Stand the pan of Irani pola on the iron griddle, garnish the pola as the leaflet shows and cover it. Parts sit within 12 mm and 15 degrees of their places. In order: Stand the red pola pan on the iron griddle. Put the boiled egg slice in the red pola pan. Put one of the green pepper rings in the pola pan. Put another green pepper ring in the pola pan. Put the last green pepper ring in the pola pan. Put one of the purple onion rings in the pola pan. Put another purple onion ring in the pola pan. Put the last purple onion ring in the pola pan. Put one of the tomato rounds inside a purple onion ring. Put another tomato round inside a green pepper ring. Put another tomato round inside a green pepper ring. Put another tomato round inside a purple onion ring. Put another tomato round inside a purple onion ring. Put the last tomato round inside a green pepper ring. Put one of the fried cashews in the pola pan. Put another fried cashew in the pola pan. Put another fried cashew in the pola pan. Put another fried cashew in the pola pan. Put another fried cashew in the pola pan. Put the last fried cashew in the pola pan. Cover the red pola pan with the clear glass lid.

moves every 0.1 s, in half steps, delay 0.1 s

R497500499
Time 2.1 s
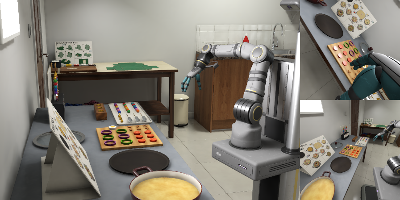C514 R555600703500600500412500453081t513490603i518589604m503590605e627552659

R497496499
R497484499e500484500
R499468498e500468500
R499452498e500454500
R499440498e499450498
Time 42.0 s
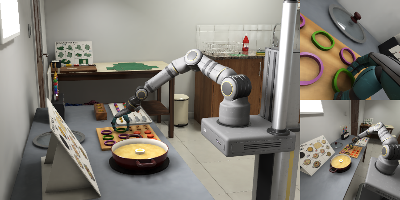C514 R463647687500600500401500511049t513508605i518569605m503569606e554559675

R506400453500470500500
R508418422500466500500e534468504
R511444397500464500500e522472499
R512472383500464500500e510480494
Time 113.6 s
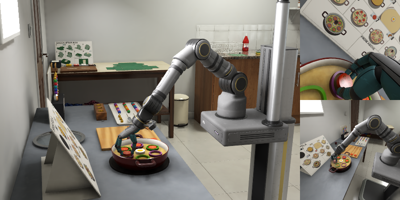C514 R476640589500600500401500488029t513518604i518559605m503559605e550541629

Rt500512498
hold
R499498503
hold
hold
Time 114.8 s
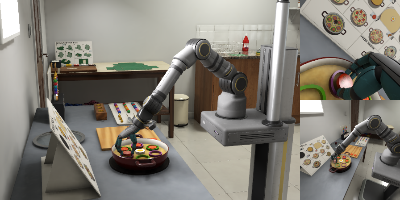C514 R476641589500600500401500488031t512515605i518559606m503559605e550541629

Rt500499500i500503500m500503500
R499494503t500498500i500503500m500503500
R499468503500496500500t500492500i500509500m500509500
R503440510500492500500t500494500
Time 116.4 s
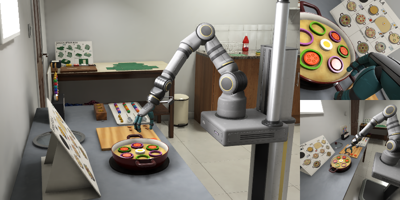C514 R496630636501600501419501441048t513509605i518569606m503570606e565532685

R540524604498468501500
R535550590498468501500
R528570569500470500500
R517576541499474498500
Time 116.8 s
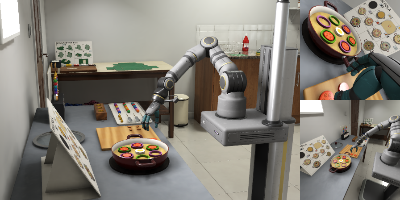C514 R503638653500600500432500427048t513509605i518569606m503570606e576551710

R508564518502480499500
R503538505
hold
R498502501500500500500
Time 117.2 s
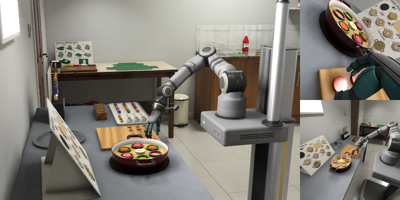C514 R504646655500600500439500421048t513509605i518569606m503570606e575559713

hold
hold
R499518498t500505500i500497500m500496500
R499532498t500506500i500496500m500495500
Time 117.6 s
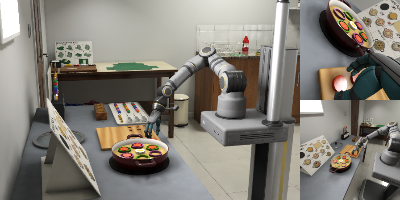C514 R504647656500600500439500421047t513510605i518569606m503569606e575560713

R497530499i500495500m500495500
R497514499t500505500i500495500m500494500
Rt500505500i500494500m500494500
Ri500494500m500494500
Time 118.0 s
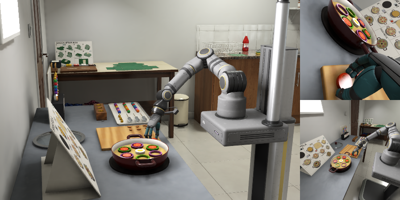C514 R504651655500600500439500421034t513516605i518563606m503562606e573561713

Rt500505500i500493500m500494500
Rt500502499i500498499m500499499
Rt500507499i500496499m500499499
Rt501511497i500495498m501498498
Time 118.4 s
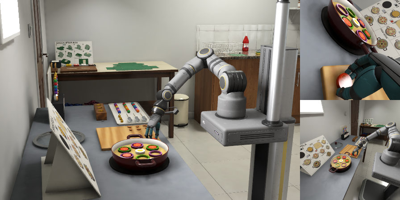C514 R504651655500600500439500421031t513516605i518560606m503559606e573561713

Rt501512497i500493498
R500494500t501512497i499492498m500496499
R499468498500506500500
R496436498500514500500m500495499e522454490
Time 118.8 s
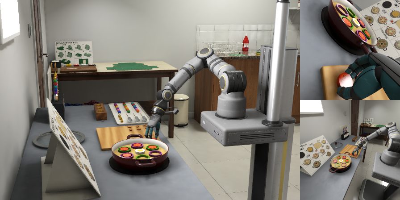C514 R504650655500600500439500421029t513519604i518560605m503560605e573561713

R491408489500524500500i500492499
R486400476500532500500
R471418450499536498500
R459446424499536498500
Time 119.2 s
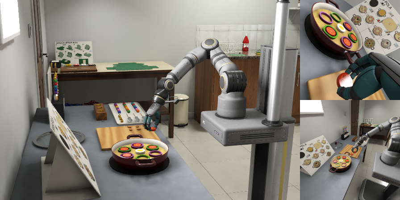C514 R501632651500600500425500434029t513518604i518560606m503559605e576543704

R459474413499532498500
R468490412500528500500
R481498419501526502500
R493496428501524502500
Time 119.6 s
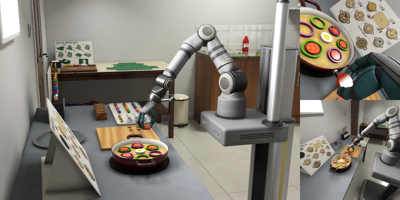C514 R496630638502600500415502447029t513518604i518560606m503559605e567531685

R505492435499520503500
R512494440498520501500
R515496441498518501500
R516496440501518502500
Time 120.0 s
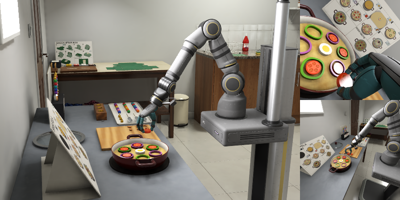C514 R497629624501600499408500461029t513518604i518560606m503559605e567522654

R520498442503518501500
R520498442503518501500
R521500440500520500500
R519500432500522500500
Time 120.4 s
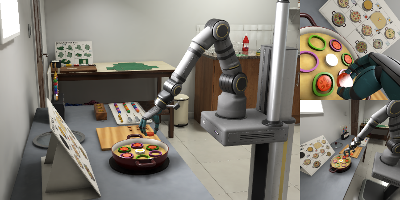C514 R501629614501600500404501472029t513518604i518560606m503559605e573522638

R519500425500524500500
R517510421501526502500
R516532422501530502500
R513550438501526502500
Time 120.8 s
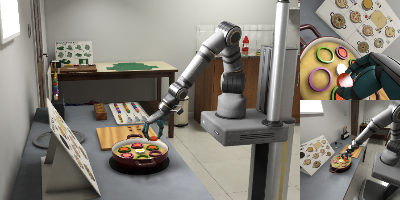C514 R504631600501600500401500489029t513518604i518560606m503559605e582528619

R507558464500516500500
R503548489
R501528502500502500500
R499510503
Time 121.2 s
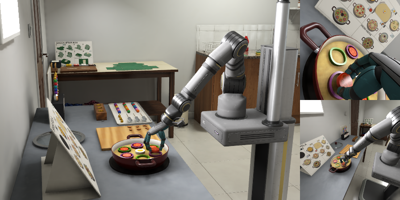C514 R505640595500600500400500496029t513518604i518560606m503559605e583535610

hold
hold
Rt500508499i499494499m500497500
R499502503t500503500i500498500m500499500
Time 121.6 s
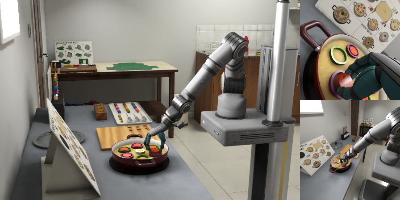C514 R505640595500600500400500496029t513518604i518560606m503559605e583535609

Rt500499500i500501500m500501500
Rt500499500i500501500
Rt500499500i500502500m500502500
R498494501t500498500i500502500m500503500
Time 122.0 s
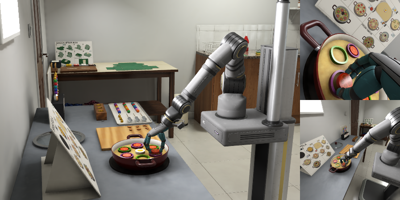C514 R505641595500600500400500496033t513516604i518561606m503561605e583536609

R498468501500498500500t500494500i500507500m500506500
R498442508500494500500t500493500i500507500m500507500
R489436541500490500500t500495500
R479450576500484500500
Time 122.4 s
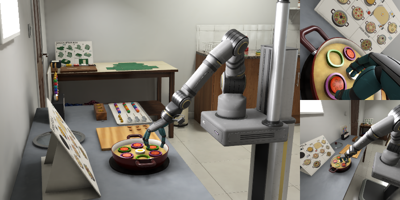C514 R504633597500600500400500493045t513510605i518568606m503568605e584530615

R472472604499482498500
R469486612500480500500m500501500
R471494606500480500500
R473496598500482500500e454484605
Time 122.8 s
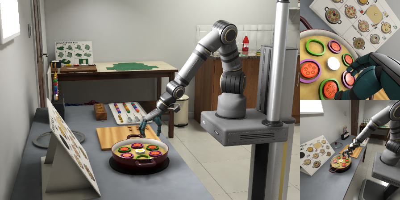C514 R500630616500600500402500481047t513510604i518569606m503569605e574523634

R474496595498484501500e464492599
R474498595498484501500e470498593
R474502595500484500500e473504587
R472512601500482500500e469512580
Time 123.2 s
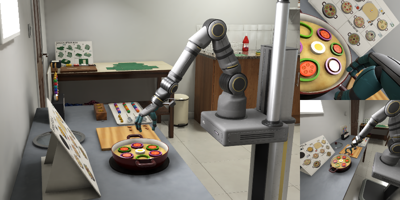C514 R495629633500600500404500471047t513510604i518569606m503569605e568522651

R472528604500480500500
R476554594499480498500
R481574575499480498500
R490576547500484500500
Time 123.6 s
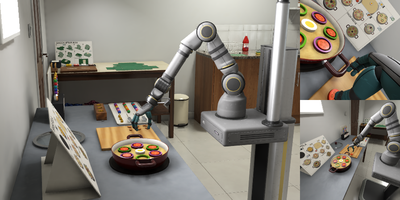C514 R491637649500600499409500459047t513510604i518569606m503569605e559527662

R496564525501488502500
R499538510
hold
hold
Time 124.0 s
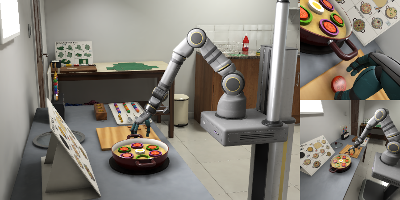C514 R490646652500600500411500454047t513510604i518569606m503569605e553532664

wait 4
R499500498
hold
hold
hold
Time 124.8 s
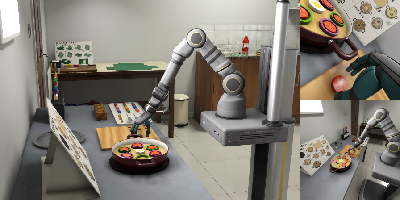C514 R490646652500600500411500454047t513510604i518569606m503569605e553532664

R501516502t500503500i500497500m500497500
R501532502t500505500i500495500m500495500
R501530502t500505500m500495500
Rt500505500i500494500m500495500
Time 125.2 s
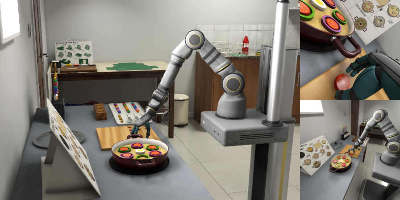C514 R490650652500600500411500454039t513513605i518565606m503565605e550535664

Rt500504500i500493500m500495500
Rt500504500i500493500m500495500
Rt500504500i500493500m500494500
Rt500499500i500498499m500494500
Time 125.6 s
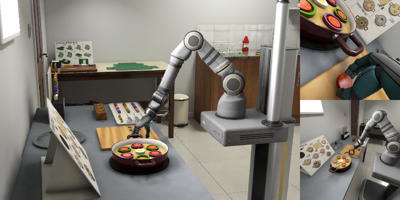C514 R490650652500600500411500454032t513516605i518560606m503560605e550535664

Rm500494500
R500496500t500505499i500494499m500500499
R499468498t501512498i499492499m500500499
R499436494t500510499i499494499m500501499
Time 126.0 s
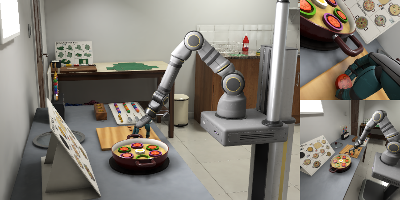C514 R490650652500600500411500454030t513514605i518557606m503557606e550535664

R500410479t501510498i499494498m500499499
R502402460501498497500i500493498m500498499
R503418429t501510498i500492498
R503442404t501511498i500491498m501497499
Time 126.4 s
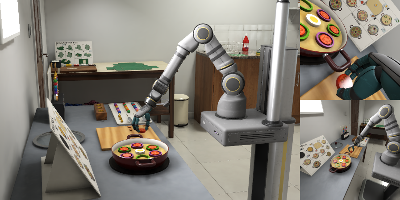C514 R490634648500600500411500454029t512516604i518558606m503558605e559527662

R502470386t501512498i499490498
R503488381
R504496378
R504500378498500501500t502512498
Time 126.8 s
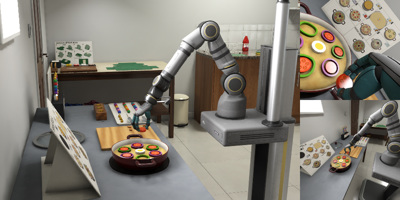C514 R491629625501600500411501454029t512516604i518557606m504558605e563524653

R504500378e494508437
R503500381e506510409
R503500381500500500500e520516385
R503502381e527526381
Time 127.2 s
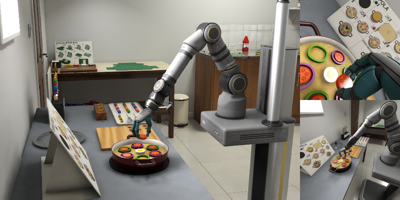C514 R492630603501600500411501454029t513516604i518557606m504558605e563526638

R503518388e518534398
R504536401e499540422
R503552436
R501556469
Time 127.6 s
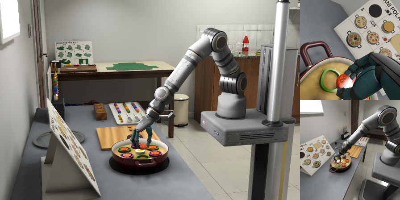C514 R492635585501600500411501454029t513516604i518557606m504558605e564533623

R499538494
hold
hold
hold
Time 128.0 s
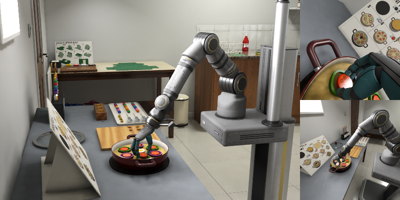C514 R492640584500600500411500454029t513516604i518557606m504558605e558535627

hold
R498500501t501510499i500492498m500498500
R498502501t500504500i500497499m500499500
Rt500499500i500501500m500501500
hold
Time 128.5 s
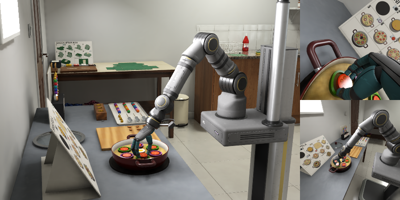C514 R492641584500600500411500454030t512515605i518557606m504558605e557535627

Rt500498500i500502500m500502500
R499496503t500498500i500502500m500503500
R499482503t500495500i500506500m500506500
R499462503t500493500i500511500m500509500
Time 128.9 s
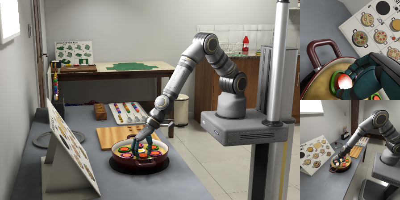C514 R492640584500600500411500454035t512513605i518560606m504561605e558535627

R502442499t500496500i500509499
R502432499t500499500
R500448500
hold
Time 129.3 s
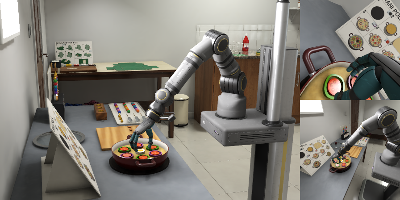C514 R492630584500600500411500453048t512509605i518569605m504569605e570532619

hold
Ri500499500
hold
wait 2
R499500503
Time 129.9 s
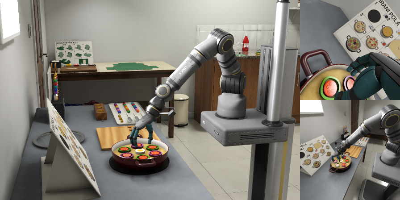C514 R492629584500600500411500454047t512509605i518569605m504569605e571532619

hold
hold
R499500503
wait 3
R493500536500502500500t501506500i500494500m500494500
R488500571500504500500t501511500i500489500m500489500
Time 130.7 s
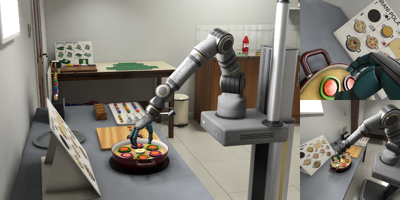C514 R492629584500600500411500454047t512509605i518569605m504569605e571532619

R482498607500506500500t500512500i500488500m500488500e466472582
R480498619500508500500t500501500i500499500m500499500
R478498627500508500500t500505499i500497500m500499500
R479500629500508500500t500503500i500497500m500497500
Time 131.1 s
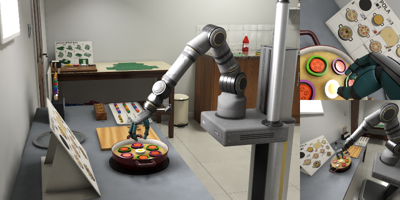C514 R488629605500600500409500458030t513518605i518560605m504560605e565527635

R480500631500506500500t500502500i500498500m500498500
R481500628500506500500t500506499i500496499m500497499
R481500628500506500500t500500499i500501500m500499500
R481502628500508500500t500504499i500498500m500498500
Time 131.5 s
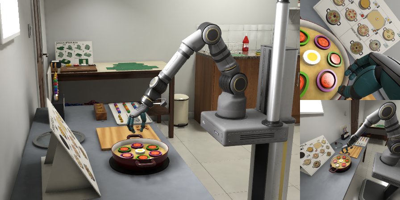C514 R485629629500600500408500462020t513523604i518556605m504557605e562526644

R479502629500508500500t500500501i500500501
R479502629500508500500t500502500i500499500m500500499
R479500629500508500500t500499501m499500500
R479500629500508500500
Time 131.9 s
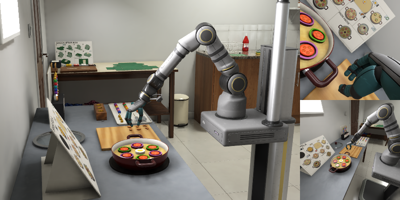C514 R481629652500600500406500466019t513524604i518555605m504556605e559527650

R478500627500508500500
R480500626500508500500
R480504626500508500500m501500500
R480510626500508500500
